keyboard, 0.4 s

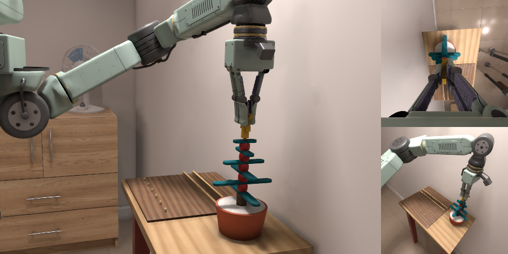R 115 112 748, 1 100 0, -97 1 -26, 7. Base. Camera 353, 0 18 98, 100 -3 0

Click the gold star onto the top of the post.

> f9 s1 x7
